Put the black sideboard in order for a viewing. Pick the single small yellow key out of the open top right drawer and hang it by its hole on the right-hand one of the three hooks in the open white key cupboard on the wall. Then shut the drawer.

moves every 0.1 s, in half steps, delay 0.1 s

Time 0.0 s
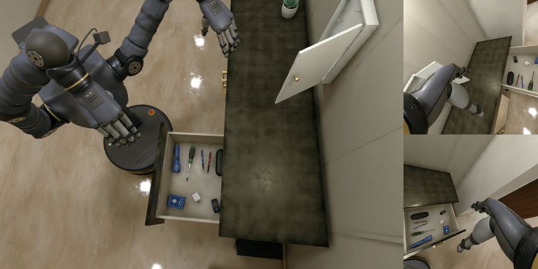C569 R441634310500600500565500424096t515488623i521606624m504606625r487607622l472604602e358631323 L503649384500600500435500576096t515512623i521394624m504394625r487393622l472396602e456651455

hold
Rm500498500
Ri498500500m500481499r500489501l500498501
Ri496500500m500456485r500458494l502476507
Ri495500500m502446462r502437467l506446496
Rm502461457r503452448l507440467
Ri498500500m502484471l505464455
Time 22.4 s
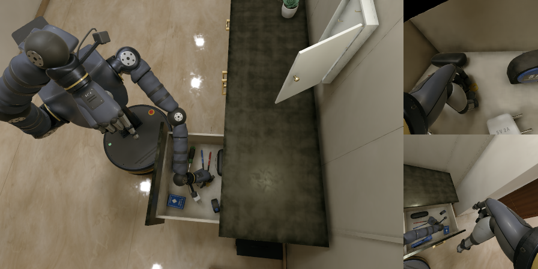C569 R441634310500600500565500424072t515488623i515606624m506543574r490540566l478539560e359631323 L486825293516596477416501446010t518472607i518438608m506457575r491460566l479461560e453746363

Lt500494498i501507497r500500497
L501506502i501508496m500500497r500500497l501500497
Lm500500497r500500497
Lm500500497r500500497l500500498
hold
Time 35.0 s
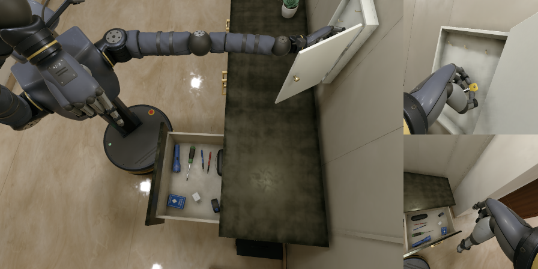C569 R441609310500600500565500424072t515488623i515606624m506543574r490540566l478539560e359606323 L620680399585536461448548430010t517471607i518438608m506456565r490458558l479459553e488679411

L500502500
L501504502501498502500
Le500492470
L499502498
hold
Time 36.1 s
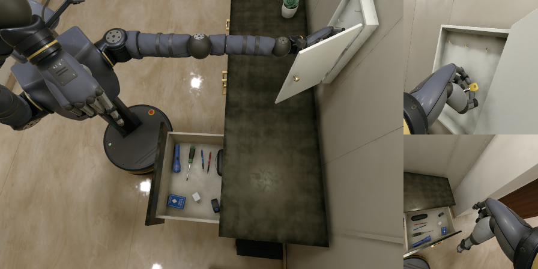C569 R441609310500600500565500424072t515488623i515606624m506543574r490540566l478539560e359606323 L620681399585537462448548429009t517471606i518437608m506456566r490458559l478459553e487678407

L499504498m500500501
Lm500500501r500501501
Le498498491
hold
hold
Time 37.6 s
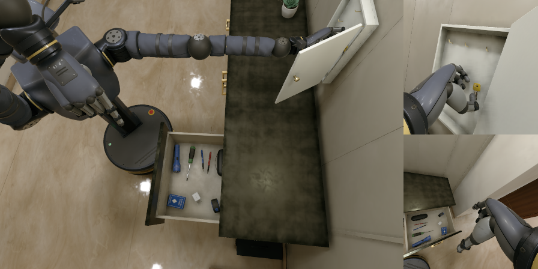C569 R441609310500600500565500424072t515488623i515606624m506543574r490540566l478539560e358606323 L620682399585537462448548429019t517477606i517430608m506456572r490460564l478459556e487678406

L500500500e500504510
L497500502r500500501l500501501e501512552
L486494508
L469488518
L455484524l501500501
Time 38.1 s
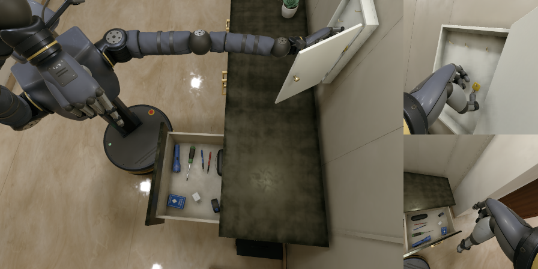C569 R441610309500600500565500424072t515488623i515606624m506543574r490540566l478539560e359606323 L619682399585537463448548429019t517477607i517429608m506456574r490460566l478460558e488680417

L440484530
L426486538l501501501
L427492543
L439498539
L462502526
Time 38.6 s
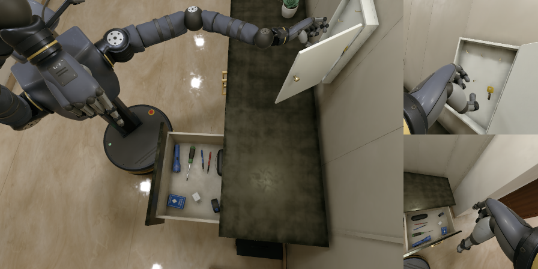C569 R441609310500600500565500424072t515488623i515606624m506543574r490540566l478539560e359606323 L603678409585537463449548429019t517477607i517429608m506456574r490460566l479461560e480680449

L484502509
hold
hold
hold
hold
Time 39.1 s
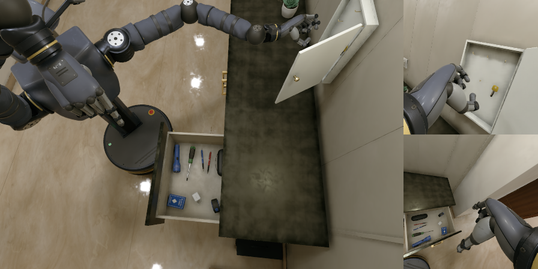C569 R441610310500600500565500424072t515488623i515606624m506543574r490540566l478539560e359606323 L598679413585537462448548429019t517477607i517429608m506456574r490460566l479461560e476679455

hold
hold
hold
hold
hold
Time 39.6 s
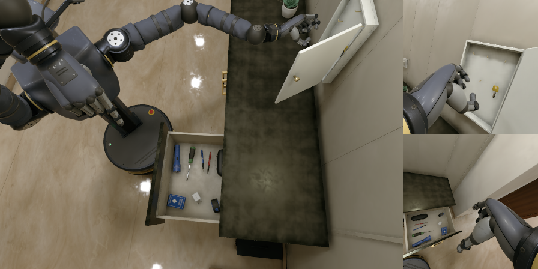C569 R441609310500600500565500424072t515488623i515606624m506543574r490540566l478539560e359606323 L598679413585537462448548429019t517477607i517429608m506456574r490460566l479461560e476679455

hold
hold
hold
hold
hold
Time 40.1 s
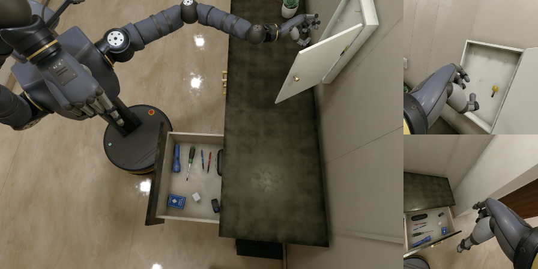C569 R441609310500600500565500424072t515488623i515606624m506543574r490540566l478539560e359606323 L598679413585537462448548429019t517477607i517429608m506456574r490460566l479461560e476679455

hold
hold
hold
L478506481503504500500t500495500i500505500
L457512462507508500500
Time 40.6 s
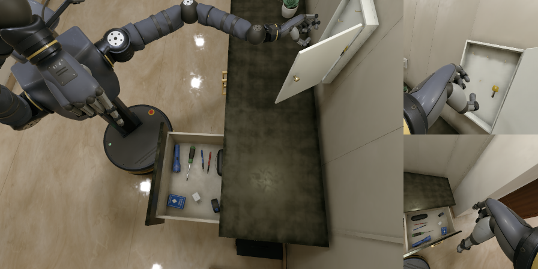C569 R441609310500600500565500424072t515488623i515606624m506543574r490540566l478539560e359606323 L598679413585537462448548429019t517477607i517429608m506456574r490460566l479461560e476679455

L439516446513510500500i500505500
L427518433516512501500i501505500
L420522427517514500500t501499500i501505500
L420522427517516500500t501498500i501505500
R500500500 L420524427517516500500t500497500i500505500
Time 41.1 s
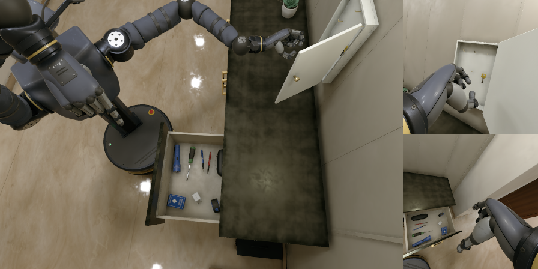C569 R441609310500600500565500424072t515488623i515606624m506543574r490540566l478539560e359606323 L581683398581541459442556441009t517471607i518437608m506456574r490460566l479461560e472678461

L419524429517514500500t500496500i500505500
L419524429517514502500t500496500i501505500
L420522427517516502500t500496500i501505500
L420522427517516500500t500497500i501505500
L421524429517514500500t500497500i500504500
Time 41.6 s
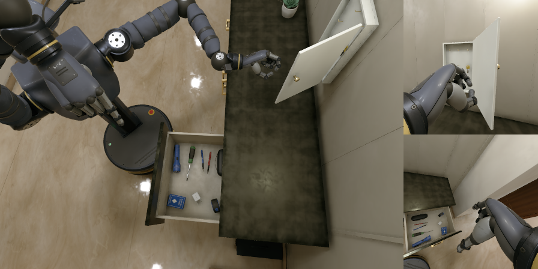C569 R441610310500600500565500424072t515488623i515606624m506543574r490540566l478539560e359606323 L558690378575549455434563459000t518466607i519445608m506456574r490460566l479461560e472678462

L421524429516514501500t500497500
L419524429516514501500t500496500
L419524429517514500500t500495500e522510469
L420524430517516500500t500495499
L420524430516516501500t500499499i500502499
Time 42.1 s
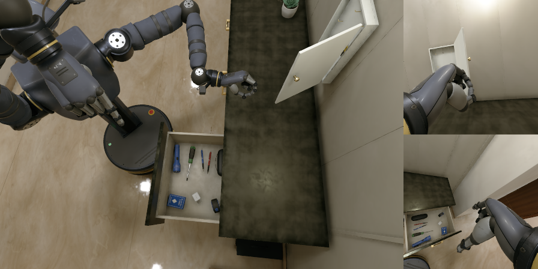C569 R441610310500600500565500424072t515488623i515606624m506543574r490540566l478539560e358606323 L536697359569556454431569478000t518461607i519448608m506456574r490460566l479461560e476681455

L420526430517514502500t500498498i501504498m500500498r500500498l500499498
L420526430518514501500m500500497r500500497l500500497e525522441
L420526430517514500500m500500497r500500497e525522436
L420526430516514501500m500500497r500499497l500500498e523524430
L418526431516514501500m500500497l500499498e519522423
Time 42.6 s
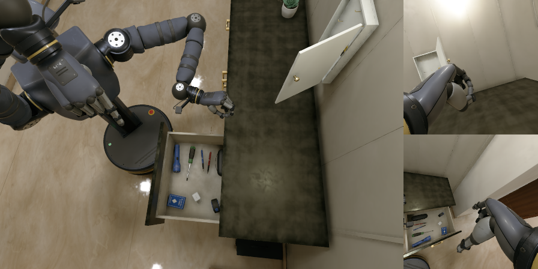C569 R441610310500600500565500424072t515488623i515606624m506543574r490540566l478539560e359606323 L514704340563563455429570499000t517461607i520449608m506456571r490460563l479461557e482687441

L418526431517514500500r500499498e516522415
L418526431518514501500e512524413
L418530431518516501500t500498498i500502498e505526411
L418530434516516501500e499522408
L418530434516514501500i500501499e495522406
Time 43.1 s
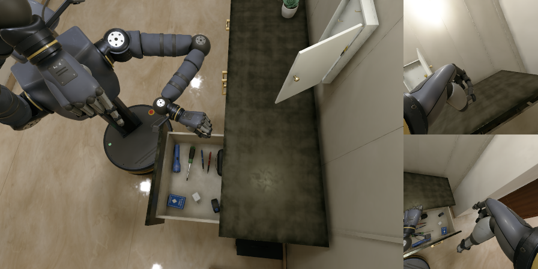C569 R441609310500600500565500424072t515488623i515606624m506543574r490540566l478539560e359607323 L491712321557571457430569520000t517461606i519449608m507456568r490459561l478460555e486694418

L418528434517514500500e488522404
L417530433518516501500e482520406
L416532435518516501500e476516408
L417532437517514500500t500499499e470516410
L416534438516514501500e464516412
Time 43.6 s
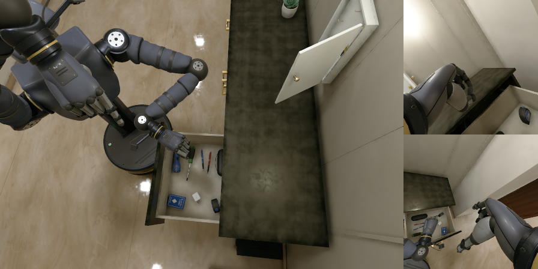C569 R441610310500600500565500424072t515488623i515606624m506543574r490540566l478539560e359607323 L468721304551577462434563541000t517461606i519449607m507456568r490459561l478460555e482699392

L416536438517516502500e459518418
L414536439518516501500e455514421
L414538442517516500500e451514425
L415540444517516500500e445518431
L415544447518516501500e442518436
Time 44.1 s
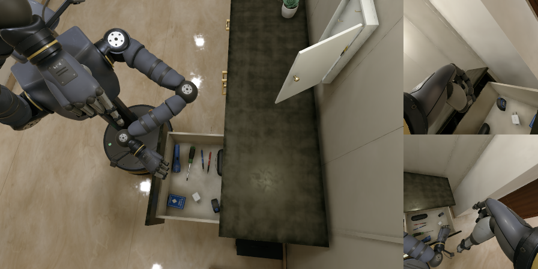C569 R441610310500600500565500424072t515488623i515606624m506543574r490540566l478539560e359606323 L444731287546583469441555559000t517461606i519449607m507456568r490459561l478460555e470703369

L414546449518516501500t501498499e440514440
L414550455517516502500e439514446
L414554462516516501500e438520454
L417564480517516500500
L425572497516514501500e444554489
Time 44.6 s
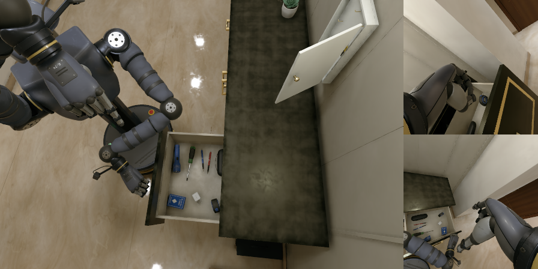C569 R441609310500600500565500424072t515488623i515606624m506543574r490540566l478539560e359606323 L421745275542588477451543576000t518461606i519449607m507456568r490459561l478460555e453708354

L440580523513512500500e454586522
L455584546510510500500e464596545
L465586556508508501500e479574548
L471588557508506501500e487550540
L479592556508506501500t500497499i500502499e495538536
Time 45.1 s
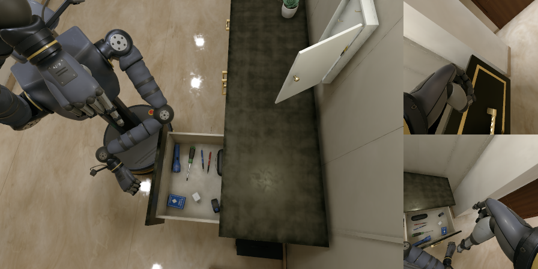C569 R441610310500600500565500424072t515488623i515606624m506543574r490540566l478539560e359606323 L405767282540590484459533585000t518461606i519449607m507456568r490459561l478460555e442727359

L491592552508506501500e502534536
L509578538506506501500e508524531
L521556522503504500500t500498499
L517530510
hold
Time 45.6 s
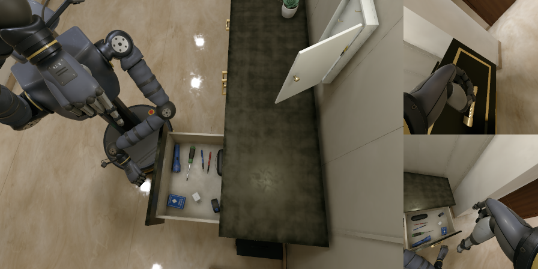C569 R441609310500600500565500424072t515488623i515606624m506543574r490540566l478539560e359607323 L404788294539591487464528589000t518461606i519449607m507456568r490459561l478460555e443735368

hold
hold
L514500499
L528500497503500500500
L536500495t500499499
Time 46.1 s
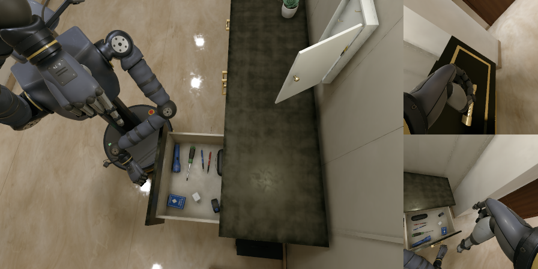C569 R441609310500600500565500424072t515488623i515606624m506543574r490540566l478539560e359607323 L406790294539591487464528589000t517461606i519449607m507456568r490459561l478460555e444735369

L539498496
L546498498i500501499
L553500497e532482513
L562500496e536478515
L590502493e545476524
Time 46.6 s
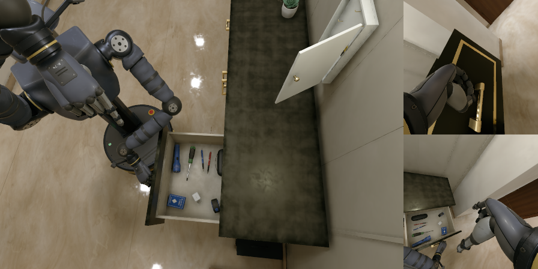C569 R441609310500600500565500424072t515488623i515606624m506543574r490540566l478539560e359606323 L416789293538592488465527590000t517461606i519449607m507456568r490459560l480461553e450732371

L616504491e557472532
L628502491r500499501l498499503e562466539
L636502491r501499501e561464541
L636502491l498499503e557462539
L636502491l498499503e550462537
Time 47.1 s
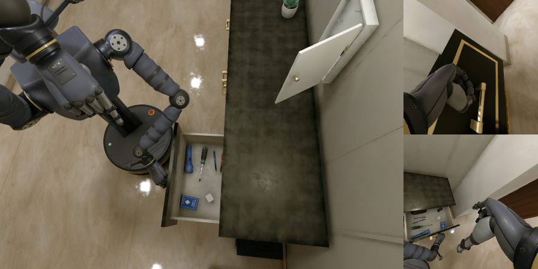C569 R441609310500600500565500424072t515488623i515606624m506543574r490540566l478539560e359606323 L438789291541590487465528589000t517461606i519449607m507456568r491459560l480461552e461726377

L636502491e545462534
L638502491t500498499e540464530
L638502491i500502499e535466526
L634502492e528468521
L625502493e524472515
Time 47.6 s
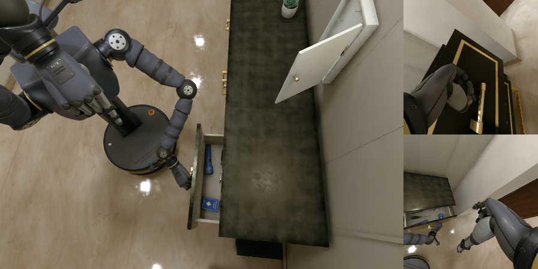C569 R440609310500600500565500424072t515488623i515606624m506543574r490540566l478539560e359606323 L467789289541590487465528589000t517461606i519449607m507456568r491459560l479461552e470719384

L614502495e519476508
L601502494e514478505
L583502497e510482500
L566502498
L544502499
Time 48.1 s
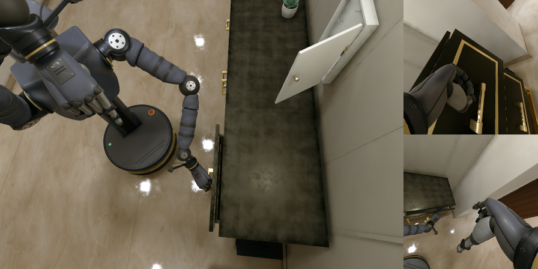C569 R440609310500600500565500424072t515488623i515606624m506543574r490540566l478539560e359606323 L489789287541590487465529589000t517461606i519449607m507456568r491459560l479461552e473715386

hold
hold
L524502502
L528502501
L533502500
L536502501503498508500
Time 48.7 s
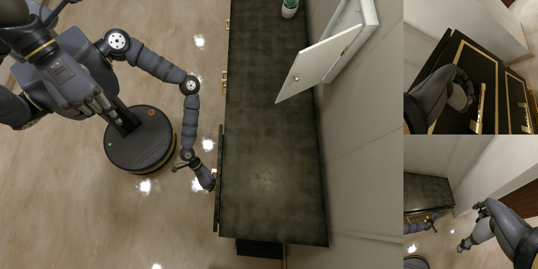C569 R440609310500600500565500424072t515488623i515606624m506543574r490540566l478539560e358606323 L492789287541590487465529589000t517461606i519449607m507456568r491459560l479461552e473715386

L536502501
L537502500503500508500r499500501
L537502500
L536502501503500508500
L534502499
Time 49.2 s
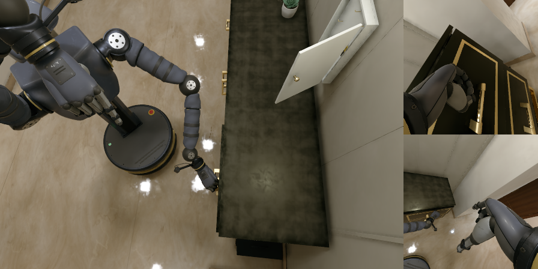C569 R440609310500600500565500424072t515488623i515606624m506543574r490540566l478539560e359606323 L495789286540591487464528589000t517461606i519449607m507456568r491459560l479461552e473714385

L536502501
L536504501
L536504501
L533504500
L533504500r500499500
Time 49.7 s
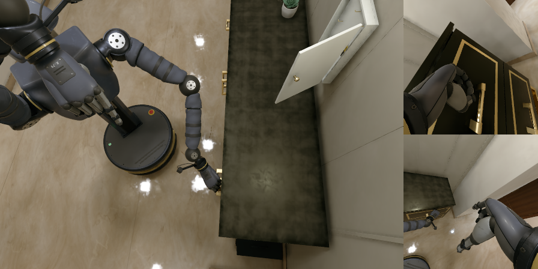C569 R440609310500600500565500424072t515488623i515606624m506543574r490540566l478539560e359606323 L498789286540591487464528589000t517461606i519449607m507456568r491459560l479461552e473714385

L536504501
L537504502r501499501
L504506499501500502500
L503506500501500502500
L504504499
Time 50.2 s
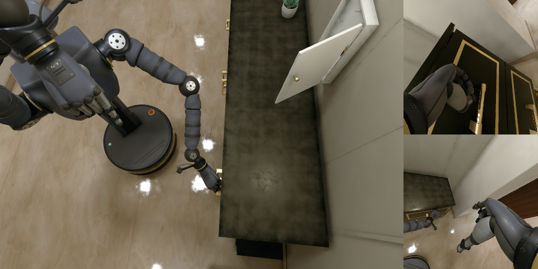C569 R441609310500600500565500424072t515488623i515606624m506543574r490540566l478539560e359606323 L498790286542590486464531588000t517461606i519449607m507456568r492459560l478461553e473715385

hold
Lr499500500
hold
L506500501i500501500
L482492503t500503501i499495501m500500501r500501501l500500502
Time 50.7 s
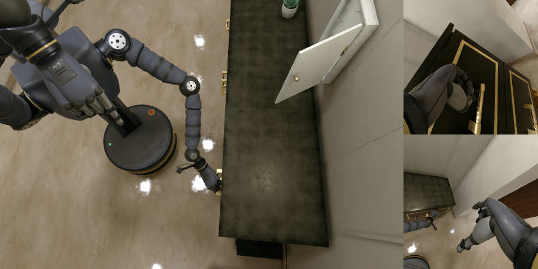C569 R441609310500600500565500424071t515488623i515606624m506543574r490540566l478539560e359606323 L498790286541590486464530589000t517461606i519449607m507456568r491458560l478461554e473715385

L454484505502500503500t500511502i498484501m500501503r500502503
L421476505504502505500t499518501i497479500m500501504r500502504l500500502
L406470505t499516500i498483499l500500502e506490501
L414472505502500503500m500499503r499500502
L434480505502500503500r499499502l501500503
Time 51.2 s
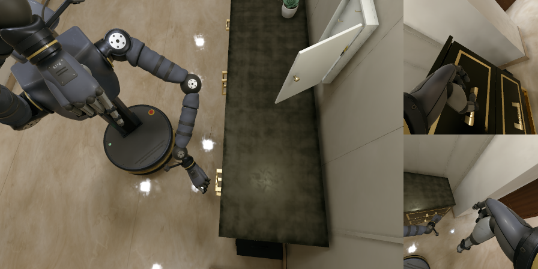C569 R441609310500600500565500424071t515488623i515606624m506543574r490540566l478539560e359606323 L481784287539591487464527589021t516479607i517427607m507457572r491461565l478461557e474714387

L464490502l500500502
L488496501
Ll500500501
L500500500
hold
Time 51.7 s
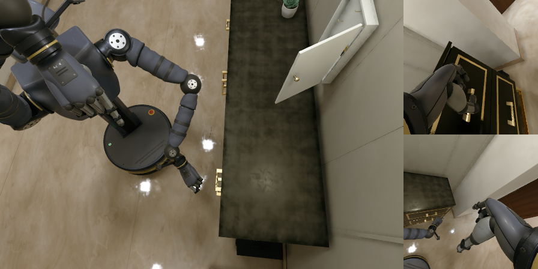C569 R441609310500600500565500424071t515488623i515606624m506543574r490540566l478539560e359606323 L474782288538592488464526589025t516481606i516426607m507456574r490460566l478461559e474714386

hold
hold
hold
hold
hold
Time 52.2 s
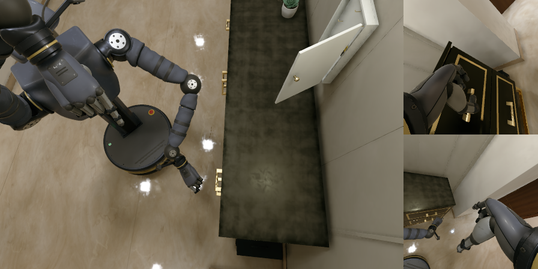C569 R441610310500600500565500424071t515488623i515606624m506543574r490540566l478539560e359606323 L474782288537592488464526589025t516481606i516426607m507456574r490460566l478461560e474714386

done
